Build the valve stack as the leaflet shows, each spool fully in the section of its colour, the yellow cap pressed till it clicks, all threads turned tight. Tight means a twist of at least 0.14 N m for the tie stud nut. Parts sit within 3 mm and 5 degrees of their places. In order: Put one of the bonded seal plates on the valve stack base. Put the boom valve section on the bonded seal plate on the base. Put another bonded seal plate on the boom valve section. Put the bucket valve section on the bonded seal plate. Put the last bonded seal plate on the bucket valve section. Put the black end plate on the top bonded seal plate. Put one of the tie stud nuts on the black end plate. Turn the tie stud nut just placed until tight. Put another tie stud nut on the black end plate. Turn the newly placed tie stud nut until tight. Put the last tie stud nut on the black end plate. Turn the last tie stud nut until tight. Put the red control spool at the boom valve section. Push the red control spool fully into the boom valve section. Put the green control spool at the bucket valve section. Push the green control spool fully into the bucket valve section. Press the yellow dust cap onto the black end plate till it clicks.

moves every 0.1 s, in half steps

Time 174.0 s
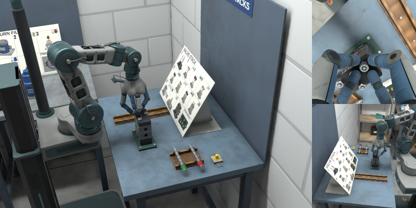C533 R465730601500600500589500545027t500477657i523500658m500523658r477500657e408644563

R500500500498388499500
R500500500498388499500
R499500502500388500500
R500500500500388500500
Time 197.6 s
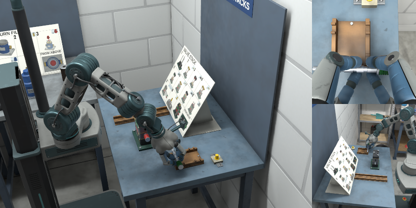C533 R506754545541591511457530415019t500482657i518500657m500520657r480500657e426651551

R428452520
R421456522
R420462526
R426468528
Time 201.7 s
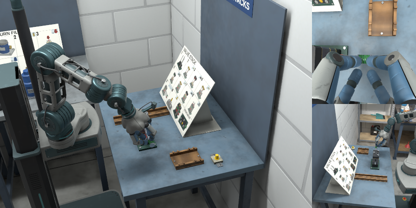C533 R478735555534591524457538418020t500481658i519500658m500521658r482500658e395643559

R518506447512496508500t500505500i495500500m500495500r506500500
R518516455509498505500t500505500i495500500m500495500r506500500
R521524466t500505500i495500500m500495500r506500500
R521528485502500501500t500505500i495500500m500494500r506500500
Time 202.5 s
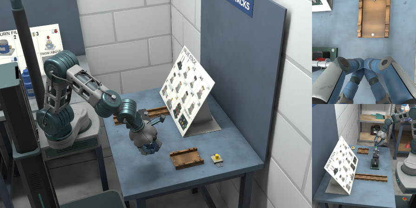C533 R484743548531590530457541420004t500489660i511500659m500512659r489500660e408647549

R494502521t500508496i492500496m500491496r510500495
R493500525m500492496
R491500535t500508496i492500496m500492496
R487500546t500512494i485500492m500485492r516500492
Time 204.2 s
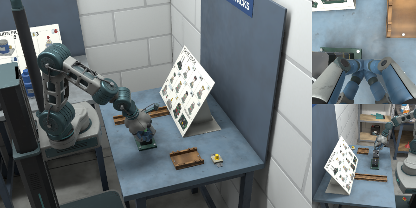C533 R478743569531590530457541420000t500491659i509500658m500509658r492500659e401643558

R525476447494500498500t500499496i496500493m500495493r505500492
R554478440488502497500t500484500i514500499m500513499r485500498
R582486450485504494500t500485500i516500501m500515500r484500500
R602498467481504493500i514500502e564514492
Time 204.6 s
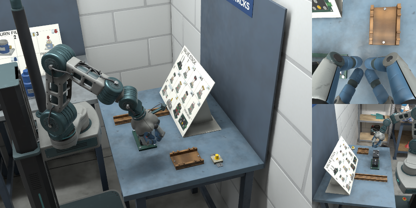C533 R489739558533592523457536418021t500479658i518500656m500518656r482500656e407644556

R607506479479504492500e571518498
R607510487479506492500r497500500
R610514492479506492500i501500500
R609518496480504490500
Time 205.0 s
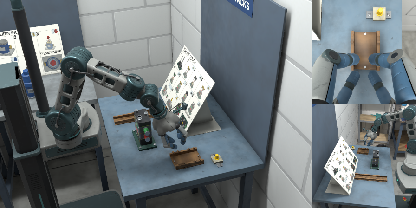C533 R511741554538592509455527415031t500475658i526500658m500525657r475500657e423648556

R606522500480504490500
R599526502482504491500
R586528503483504493500
R551520501489504495500
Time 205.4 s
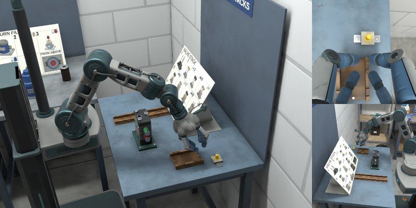C533 R532746553542591497455518413032t500475658i526500658m500525657r475500657e441653560

R518508501495502497500
hold
R498498499
R506502500501500504500
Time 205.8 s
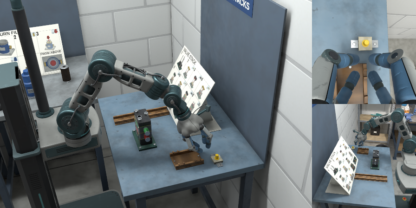C533 R534747553543590494454517413032t500475658i526500658m500525657r475500657e443654561

R540508498504500524500
R577518498506500545500
R585538500505500557500
R568550502506500555500
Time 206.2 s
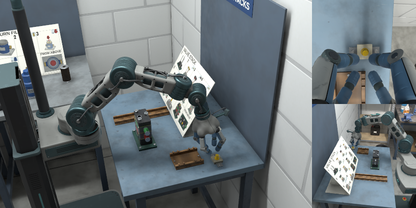C533 R546751553517599498451507413032t500475658i526500658m500525657r475500657e466665563

R537550502505500536500
R515544500502500515500t500504500i496500500m500497500r503500500e547558502
R501526496t500505500i494500500m500495500r505500500
R499508498498500499500t500505500
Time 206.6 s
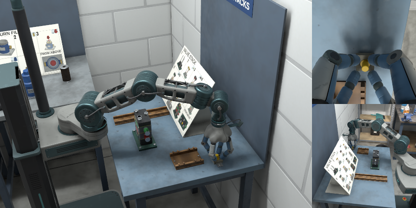C533 R550760553499600501450500413028t500477658i524500658m500524657r476500657e481679564

Rt500505500i494500500m500495500r505500500
Rt500505500i494500500m500495500r505500500
Rt500505500i494500500m500495500r505500500
Rt500505500i494500500m500495500r505500500
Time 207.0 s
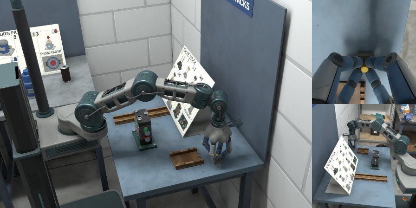C533 R550760553500600500451500413014t500484658i516500658m500517658r483500657e481679564

Rt500505500i494500500m500495500r505500500
Rt500506500i499500499m500500499r505500500
Rt500503498i494500496m500494497r505500497
Rt500506496i487500493m500488494r510500494
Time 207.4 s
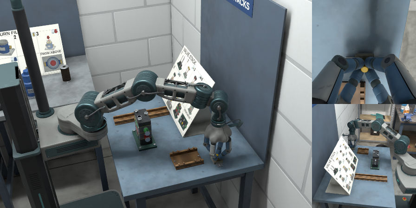C533 R550760553500600500451500413010t500487659i515500658m500517658r485500658e481679564

Rt500506495i486500493m500487494r510500494
Ri488500494
hold
hold
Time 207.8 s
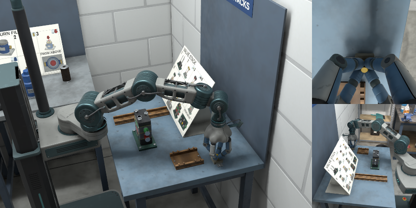C533 R550760553500600500451500413009t500487657i514500658m500515657r486500657e481679564

R495476503
R488450505
R462432517
R436432528
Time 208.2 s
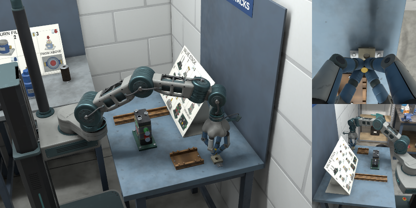C533 R547752555500600500451500413009t500487657i514500658m500515657r486500657e476673565

R420436536
R413442539t500508496i486500492m500487493r512500493
R410446540t500509496i484500492m500485492r514500493
R406450541i484500491r514500492
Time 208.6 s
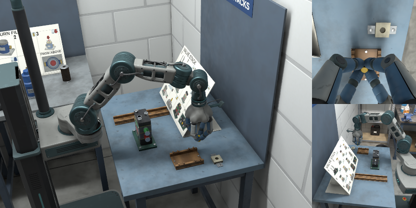C533 R529739563501600499451500413009t500487657i513500657m500515657r486500657e459658567

R406452543
R406454543t500509495e409462500
R406456543
R404458542
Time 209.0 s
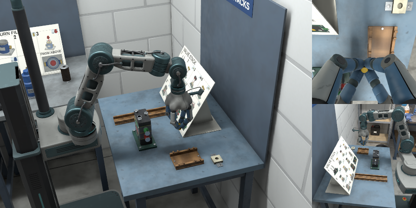C533 R510730571501600499450500413008t500488657i513500657m500515657r486500657e439648567

R405460545
R403462544
R401464544
R401468544
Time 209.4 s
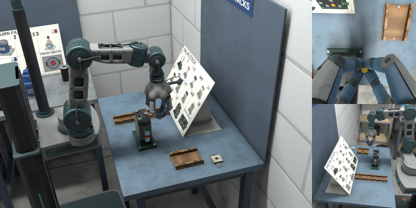C533 R489722581501600500450500413008t500488657i513500657m500515657r486500657e419643567

R401472546
R403478544
R413494539
R431510533
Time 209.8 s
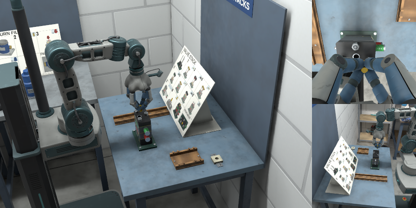C533 R470717589501600499450500413008t500488657i513500657m500515657r486500657e403642562

R459512520i484501491m501484491r514501492
hold
Rt500507497i487501493m501486493r512501494
Rt500505497i489501494m501489494r510501495
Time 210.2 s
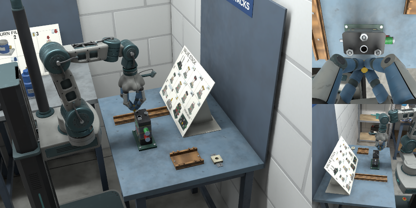C533 R464719592500600500450500413008t500488657i513500657m500515657r486500657e400643560

Ri489501494m501489494r510501495
Rt500506497i488501494m501489494r510501495
R509510505i488501494m501489494r510501495
R523528508
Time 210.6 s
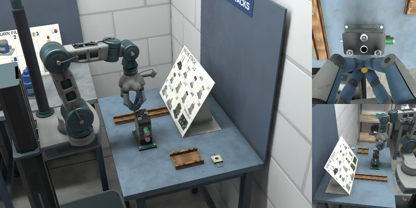C533 R465719592500600500450500413009t500487657i514500657m500515657r486500657e401643561

R527538509
R519536505
R506526502t500507497i487501494m501487494r511501494
R500518500t500506498i488501495m501489495r510501495
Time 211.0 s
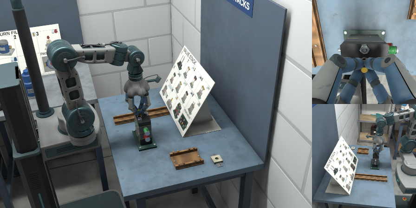C533 R469727593499600500451500413009t500487657i514500658m500515657r486500657e407642563

R500514500t500506497i488501494m501489495r510501495
R502512501i488501494m501489494r510501495
R500510500i487501493m501488493r511501494
Ri488501494m501488494r510501495
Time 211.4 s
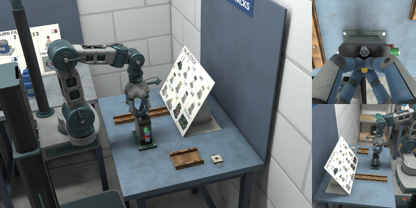C533 R469729593500600500451500413009t500487657i513500658m500515657r486500657e407642564

Ri488501493m501488494r511501494
Rt500507496i486501492m501487493r512501493
Rt500508496i485501492m501485493r514501493
R500506500i484501491m501484492r514501492
R499512502i484501491m501484492r514501492
R499518502i484501492m501485492r514501493
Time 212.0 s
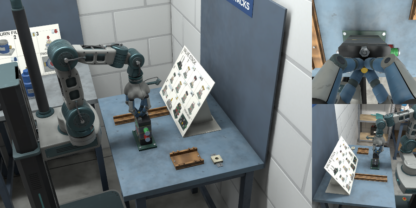C533 R469729594500600500450500413008t500488657i513500657m500515657r486500656e407642564

R500524500t500508496i484501492m501485492r514501493
R498528499t500509495
R498534501
R498536501
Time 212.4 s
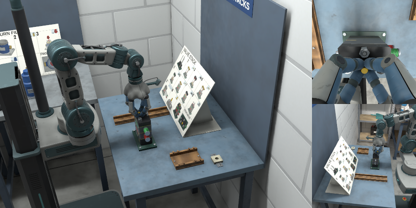C533 R469730593501600500450501413008t500488656i513500657m500515657r487500656e407642564

hold
hold
R498524499
R498514499
R498504499
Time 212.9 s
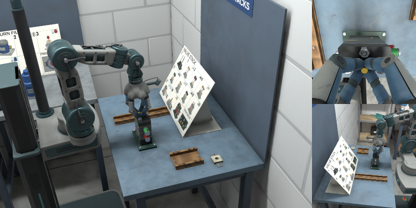C533 R469730593501600500450500413008t500488656i513500657m500515656r486500656e407642564

R498496499
R498496501
R498496501
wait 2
Rt500505498i491500496m500492497r507500497
Rt500500499i500500499m500500499r500500499
Rt500498500i502500500m500502500r498500500
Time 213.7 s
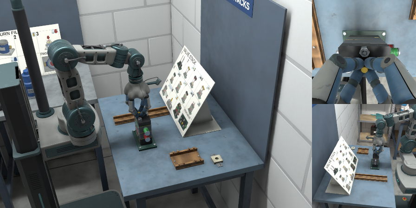C533 R469729593500600500450500413010t500487657i514500658m500516657r486500657e407642564

Rt500496500i504500500m500504500r496500500
R500498500t500489500i511500499m500510500r489500500
Rt500489500i513500498m500510500
Ri508500499m500506500
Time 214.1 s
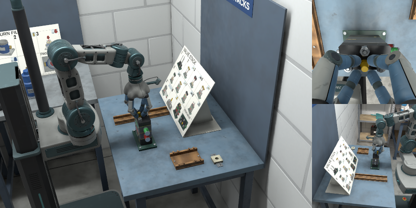C533 R469729594500600500451500413028t500477657i524500657m500524657r477500657e407642564

Rt500497501i503500500
R500484500501500498500m500501500
R500456500501500496500
R495432488503500488500t500487500i512500500m500513500r487500500
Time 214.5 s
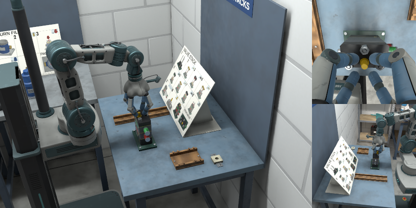C533 R469725594501600500451501413034t500474658i527500657m500526657r474500657e405642563

R488422468506500477500t500482500i517500500m500518500r481500501
R482420452509500467500i515500500
R479422447509500465500r491500500e388522462
R482430452509500467500e398520479
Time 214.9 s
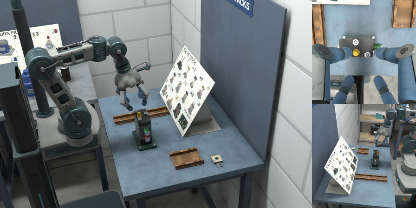C533 R466708585522597506452516414068t500456658i543500658m500543657r456500658e385646554

R486440459507500473500e412520495
R491460473503500480500e442512499
R497482487e471506498
hold
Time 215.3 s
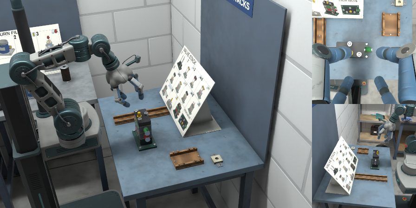C533 R464699579537593509455526414069t500456658i544500658m500544657r455500657e372649554

hold
hold
hold
hold
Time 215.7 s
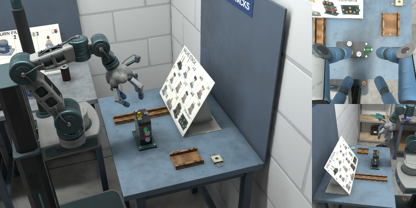C533 R465699579537593509455526414069t500456658i544500658m500544657r455500657e372649554

hold
hold
hold
hold
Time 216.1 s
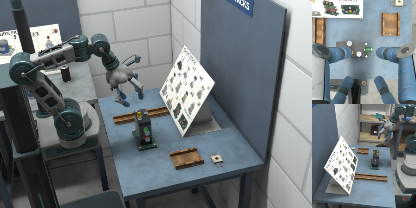C533 R465699579536593509455526414069t500456658i544500658m500544657r455500657e372649554

hold
hold
hold
hold
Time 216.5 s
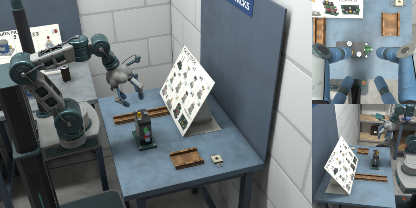C533 R465699579536593509455526414069t500456658i544500658m500544657r455500657e372649554

done
